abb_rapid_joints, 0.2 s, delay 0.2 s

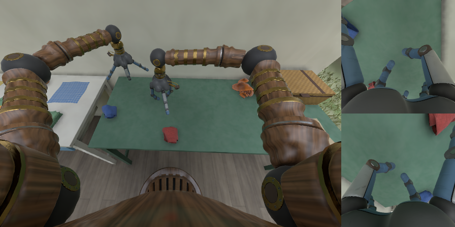R joints 18 91 -97 98 89 -83 -25, 634 63 964, 1 0 -100, -28 96 0, 29, tips 0 -25 179, 146 0 158, 0 24 179, -146 0 157. L joints 41 92 -95 72 93 -85 -128, 827 323 989, 0 0 -100, 94 35 0, 36, tips 0 28 179, 146 0 157, 0 -28 179, -146 0 157. Torso joints 321. Base. Head 0 56. Camera 109 3 1553, 55 0 -83, 1 -100 0
T_ROB_R: MoveAbsJ [17.6,90.7,-96.8,98.4,89.1,-83.0,-25.5], vmax, fine, tool0;
T_ROB_R: g_MoveTo 29.2;
T_ROB_R: Set_thumb [0.0,-24.6,178.7];
T_ROB_R: Set_index [145.6,0.0,157.7];
T_ROB_R: Set_middle [-0.1,24.3,178.8];
T_ROB_R: Set_ring [-146.2,0.1,157.2];
T_ROB_L: MoveAbsJ [40.6,91.5,-95.2,72.1,93.0,-85.2,-128.3], vmax, fine, tool0;
T_ROB_L: g_MoveTo 36.3;
T_ROB_L: Set_thumb [0.0,28.0,178.6];
T_ROB_L: Set_index [146.2,-0.1,157.5];
T_ROB_L: Set_middle [-0.1,-27.9,178.5];
T_ROB_L: Set_ring [-146.2,0.0,157.4];
Set_torso [320.8];
Set_base [0.0,0.0,0.0];
Set_head [0.3,56.1];

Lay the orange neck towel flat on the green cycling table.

T_ROB_R: MoveAbsJ [17.5,90.7,-96.8,98.3,89.1,-83.0,-25.5], vmax, fine, tool0;
T_ROB_R: g_MoveTo 29.6;
T_ROB_R: Set_thumb [0.0,-24.7,178.7];
T_ROB_R: Set_index [145.9,0.0,157.5];
T_ROB_R: Set_middle [-0.1,24.6,179.0];
T_ROB_R: Set_ring [-146.3,0.1,157.1];
T_ROB_L: MoveAbsJ [40.6,91.5,-95.2,72.0,93.0,-85.2,-128.3], vmax, fine, tool0;
T_ROB_L: g_MoveTo 36.4;
T_ROB_L: Set_thumb [0.0,27.9,178.6];
T_ROB_L: Set_index [145.6,-0.1,157.3];
T_ROB_L: Set_middle [-0.2,-28.0,178.5];
T_ROB_L: Set_ring [-146.4,0.0,157.7];
Set_base [-1.1,-128.5,-0.3];
